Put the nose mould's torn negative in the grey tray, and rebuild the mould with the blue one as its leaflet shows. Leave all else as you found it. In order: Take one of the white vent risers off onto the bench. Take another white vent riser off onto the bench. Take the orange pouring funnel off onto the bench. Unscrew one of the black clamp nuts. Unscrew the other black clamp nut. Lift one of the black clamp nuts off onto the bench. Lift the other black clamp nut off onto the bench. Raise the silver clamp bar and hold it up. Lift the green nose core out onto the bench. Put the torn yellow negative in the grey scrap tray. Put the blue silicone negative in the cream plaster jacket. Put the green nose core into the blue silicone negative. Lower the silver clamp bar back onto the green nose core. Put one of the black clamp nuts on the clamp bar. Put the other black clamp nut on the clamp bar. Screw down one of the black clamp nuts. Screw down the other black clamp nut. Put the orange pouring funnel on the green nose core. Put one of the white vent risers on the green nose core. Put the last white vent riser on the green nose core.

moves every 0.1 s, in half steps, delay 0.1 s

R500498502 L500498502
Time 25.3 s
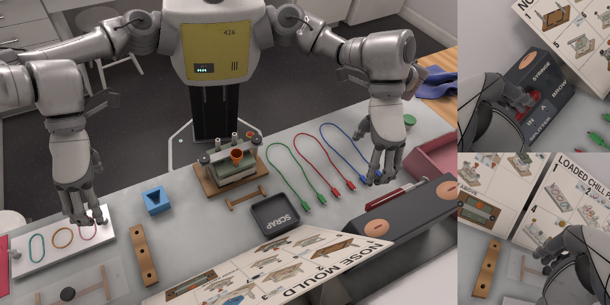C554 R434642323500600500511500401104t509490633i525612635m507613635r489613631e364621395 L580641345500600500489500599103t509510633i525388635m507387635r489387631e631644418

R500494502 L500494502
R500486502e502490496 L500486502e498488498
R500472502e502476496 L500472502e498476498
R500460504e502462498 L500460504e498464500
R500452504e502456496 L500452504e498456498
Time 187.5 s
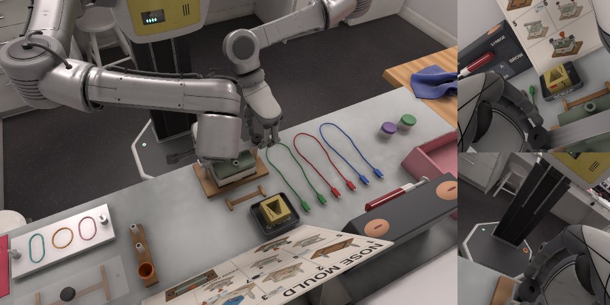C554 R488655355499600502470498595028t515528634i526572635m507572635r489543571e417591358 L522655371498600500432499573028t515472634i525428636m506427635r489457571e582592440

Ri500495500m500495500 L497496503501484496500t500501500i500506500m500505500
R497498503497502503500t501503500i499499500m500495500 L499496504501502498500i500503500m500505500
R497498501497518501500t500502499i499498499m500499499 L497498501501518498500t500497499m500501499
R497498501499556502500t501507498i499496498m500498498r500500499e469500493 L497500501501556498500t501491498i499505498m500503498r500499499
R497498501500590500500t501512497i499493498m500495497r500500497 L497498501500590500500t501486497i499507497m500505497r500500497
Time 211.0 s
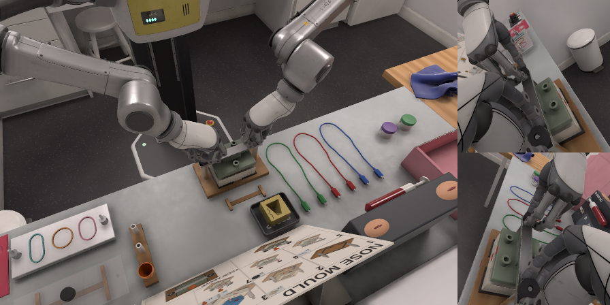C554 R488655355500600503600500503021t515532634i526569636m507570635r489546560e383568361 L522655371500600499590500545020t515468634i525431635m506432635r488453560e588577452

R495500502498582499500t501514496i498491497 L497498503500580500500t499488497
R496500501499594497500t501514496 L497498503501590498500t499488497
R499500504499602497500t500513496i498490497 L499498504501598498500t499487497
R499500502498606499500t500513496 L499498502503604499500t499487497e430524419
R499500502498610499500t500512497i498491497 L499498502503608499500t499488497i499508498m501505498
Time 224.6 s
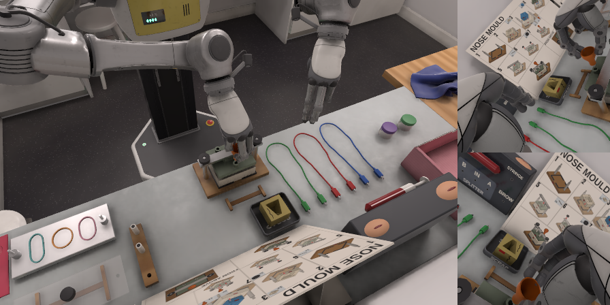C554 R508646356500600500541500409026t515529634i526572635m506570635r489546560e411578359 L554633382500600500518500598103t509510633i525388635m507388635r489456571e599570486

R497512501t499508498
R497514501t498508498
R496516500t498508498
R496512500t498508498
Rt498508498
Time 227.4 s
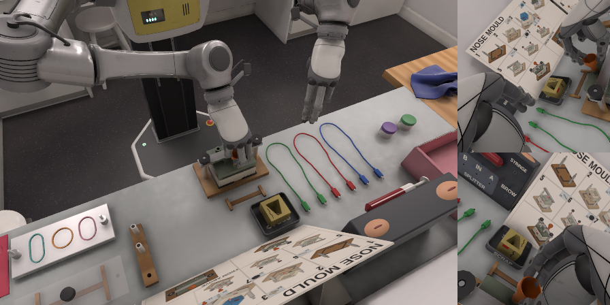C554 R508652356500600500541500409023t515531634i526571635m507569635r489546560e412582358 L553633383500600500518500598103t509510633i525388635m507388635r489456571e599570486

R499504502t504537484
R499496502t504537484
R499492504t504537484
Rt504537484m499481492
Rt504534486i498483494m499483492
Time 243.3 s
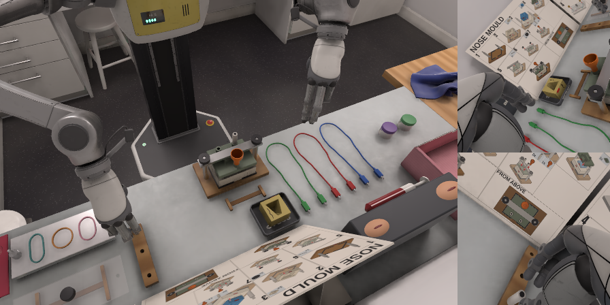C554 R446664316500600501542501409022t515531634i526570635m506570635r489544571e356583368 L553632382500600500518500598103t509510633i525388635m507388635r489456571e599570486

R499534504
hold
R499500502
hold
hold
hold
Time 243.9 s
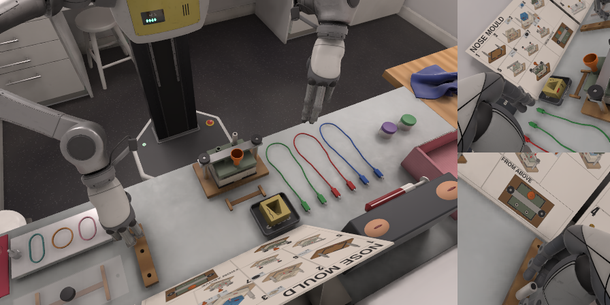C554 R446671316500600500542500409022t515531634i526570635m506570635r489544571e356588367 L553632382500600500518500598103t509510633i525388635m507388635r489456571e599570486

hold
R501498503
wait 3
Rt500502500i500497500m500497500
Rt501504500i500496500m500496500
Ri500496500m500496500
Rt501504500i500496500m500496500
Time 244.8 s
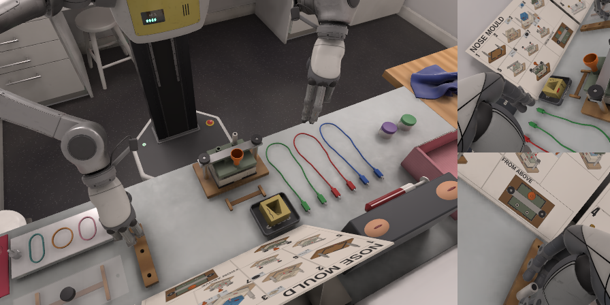C554 R446671316500600500542500409018t516533634i526568635m506568635r489544571e357588367 L553632382500600500518500598103t509510633i525388635m507388635r489456571e599570486

Rt500503500i500496500m500496500
Rt500503500i500495500m500496500
Rt500503500i500495500m500496500
Rt500503500i500495500m500496500
Rt500499500m500496500
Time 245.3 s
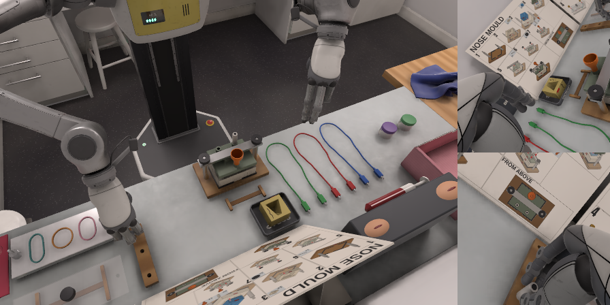C554 R446671316500600500542500409008t516537634i526562635m506562635r489544571e357588367 L553633382500600500518500598103t509510633i525388635m507388635r489456571e599570486

Ri499500500m500498500
R499496502t500505499i499498499m500499499
R499484502t501512497i499496498m500498498r500500497
R499466502t501511497
R501446503t501509498m500497499r500500497
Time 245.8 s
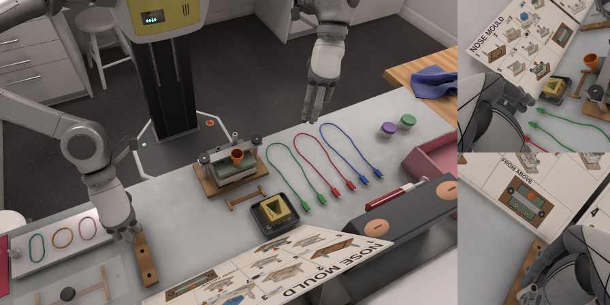C554 R446670316500600500542500409005t517538634i526560635m506560635r489544571e356587367 L553633382500600500518500598103t509510633i525388635m507388635r489456571e599570486

R506430507t500508498i499495499m500496499r500500497
R515416518t500508498r500500497
R525410530t500509497i498494498m500495498r500500497e512450502
R544422548t501509497r500500497e527452495
R562444563t501511496i498494497m500495497r500501497
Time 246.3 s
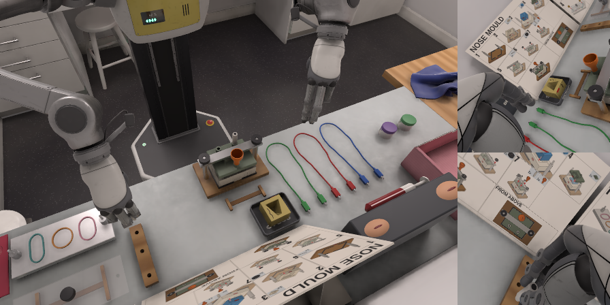C554 R449652319501600500542500409004t517539634i526559636m507560635r489544566e356577369 L553632382500600500518500598103t509510633i525388635m507388635r489456571e599570486

R571466575t501511496r500501497
R575480579t501511497
R575488579t501511497r500501498
R575488579t501511497e577492475
R575488581t501511496r500501499e585488478
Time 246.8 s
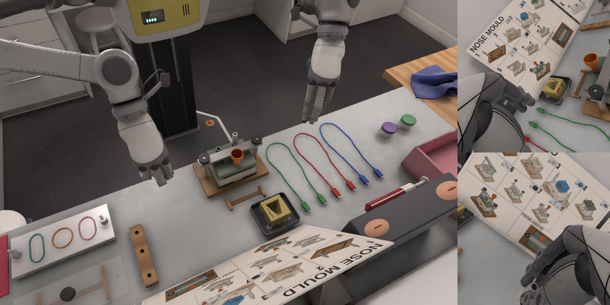C554 R468643338500600500541500409004t517539634i525559635m507560635r489545562e369573364 L554633382500600500518500598103t509510633i525388635m507388635r489456571e599570486

R575488581t500511496r499501499
R575488581t500511496
R574492578t500511497
R567508573t500511497e596502493
R556526561t500511497
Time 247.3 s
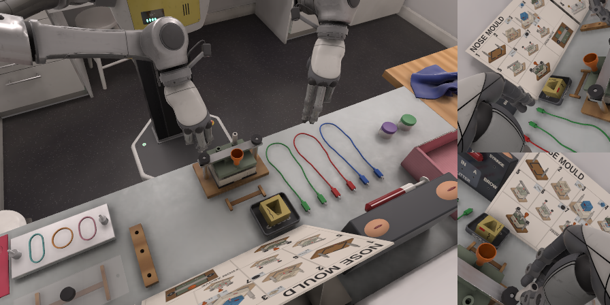C554 R488640359500600500541500409004t517540634i526560635m507560635r488546560e392571360 L554633382500600500518500598103t509510633i525388635m507388635r489456571e599570486

R535536538t500511496i499494498
R511536517t500511496
R499522504t500511496
R496508501t500510496
Rt500509497m499495498
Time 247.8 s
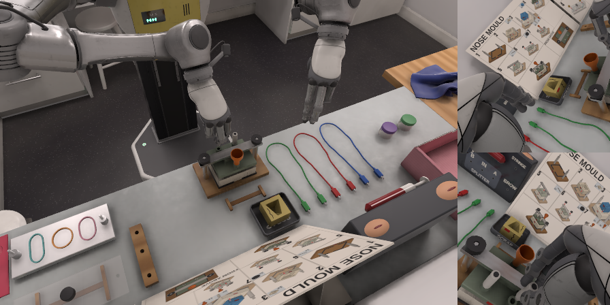C554 R497648368500600500541500409004t517540634i526560635m507560635r488546560e405576358 L554633382500600500518500598103t509510633i525388635m507388635r489456571e599570486

R497498501500500500500t500507498i499496499m499496498
R497498501t500507498
R499506502t500507498m500497499
R499514502t500507498
R497514501t500507498
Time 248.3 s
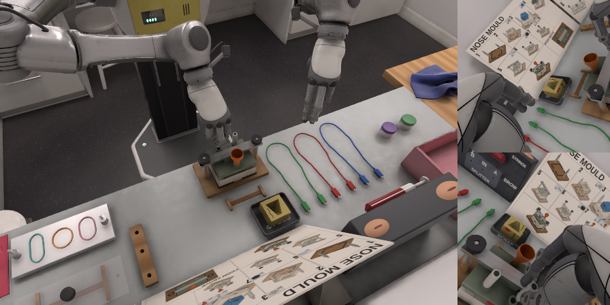C554 R497649368500600500541500409004t517539634i526560636m506560635r488546560e405577358 L554633383500600500518500598103t509510633i525388635m507388635r489456571e599570486

R497512501t500507498
R497514501t500507498
R497516501t500507498
R497510501t500507498
Rt500507498
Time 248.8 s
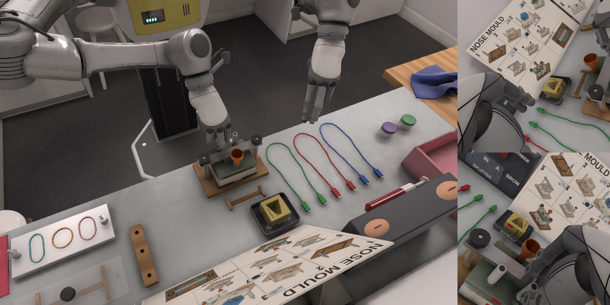C554 R497653368500600500541500409004t517539634i526560636m507560635r488546560e406580358 L554633382500600500518500598103t509510633i525388635m507388635r489456571e599570486

Rt500507498
Rt499507498
Rt499507498
R497500501t499507498
Rt500511497i499494498m500495498
Rt500513496i498493498m500494497
R497502501t500514496
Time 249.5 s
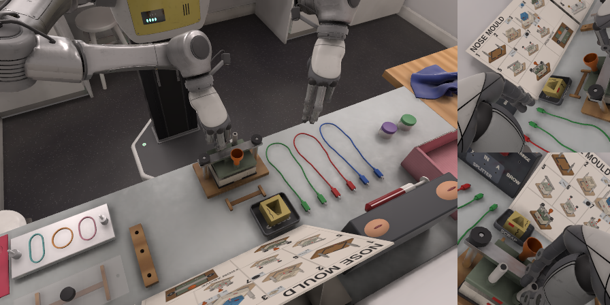C554 R497654368500600500541500409004t517540634i526559636m507560635r488546560e406580358 L554633382500600500518500598103t509510633i525388635m507388635r489456571e599570486

R497504501t500513496m499493497
R497510501t500514495i498492497
R497518501t500516494i498491496m499492496
R496520500t501518493i498490496m500492496e503510499
R496518500t501519493m500492496
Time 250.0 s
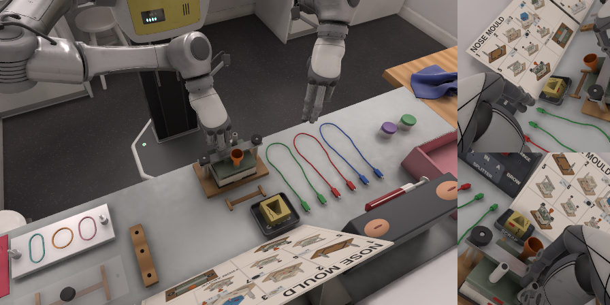C554 R497655368500600500541500409002t517540634i526559636m506559634r488546560e406581358 L554632383500600500518500598103t509510633i525388635m507388635r489456571e599570486

R497512501t502520493i498490496
R497508501t502519493
R497506501t502519493i497490496
Rt502519493
R497506501t502519493
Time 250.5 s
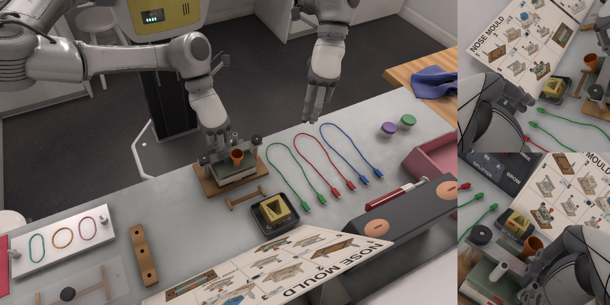C554 R497655368500600500541500409002t517540634i526558635m506559634r488546560e406581358 L554633383500600500518500598103t509510633i525388635m507388635r489456571e599570486

Rt502519493
Rt502519493m500491496
R497502501t502519493
R497494501t502519493
R497492501t502519493
Rt502519493
Rt502519493
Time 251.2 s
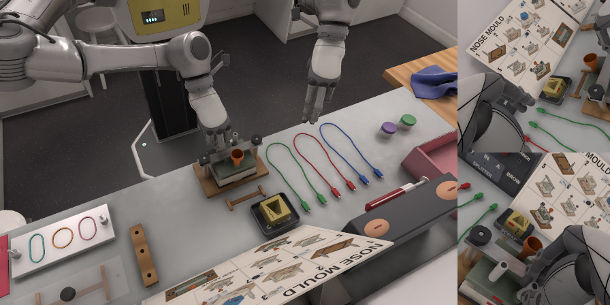C554 R497654368500600500541500409002t517541634i526559635m507559635r488546560e406580358 L554633382500600500518500598103t509510633i525388635m507388635r489456571e599570486

Rt502519493
Rt502519493m499490495
Rt501509497i499494498m500495497
R499498502t500499500i500499500m501500500
Ri500501500m500501500
Rm500501500
Rt500500499i499501500m500501500
Rt500499500i500501500m500502500
Rt499496500i500506500m500506500r500500501
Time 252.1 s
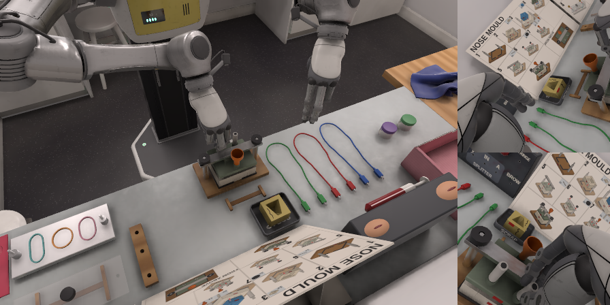C554 R497654368500600500541500409006t517538634i526561636m507560635r488546560e406580358 L554632382500600500518500598103t509510633i525388635m507388635r489456571e599570486

Rt499491500i500511499m500511500r500498505
R497490501i499509499m500509500r501497507
R496474500t499496500i499504500m500504500r501497507
R494454500i500501500r501499506
R491438497t499497500i500503500m500503500r500500504e486454508
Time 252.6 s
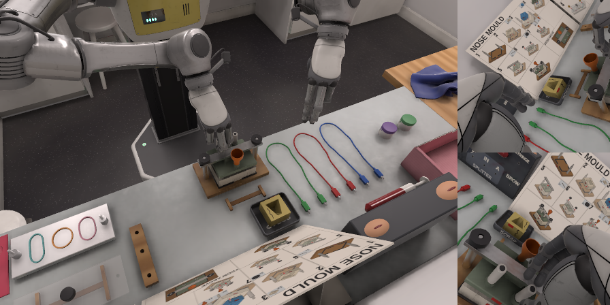C554 R497652368500600500541500409025t515530634i526570635m507571635r489543567e405579358 L554633382500600500518500598103t509510633i525388635m507388635r489456571e599570486

R483434489500496500500t499493500i500507500m500507500
R467442479500488500500t498490500i500510500m500510500r500500501
R450458467500478500500t498489500i500511500m500511500r500500501
R436472455500470500500t498489500i500511500m500511500
R427482450500466500500t498489500i500511500m500511500
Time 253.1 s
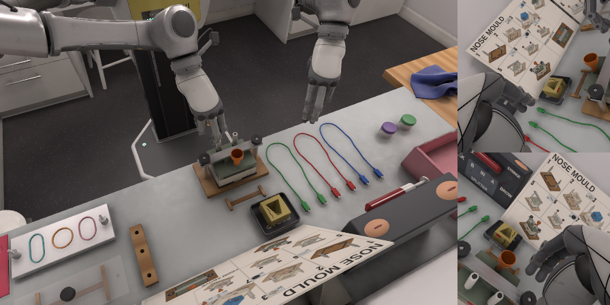C554 R492638364500600500547500412040t514522634i526578635m507579635r489543571e393569360 L554633383500600500518500598103t509510633i525388635m507388635r489456571e599570486

R424488446500466500500t498489500i500511500m500511500e388494527
R424488445500466500500t498489500i500511500m500511500
R424488446500466500500t498489500i500511500m500511500
R426488447500468500500t498489500i500511500m500511500
R431490451500470500500t498489500i500511500m500511500
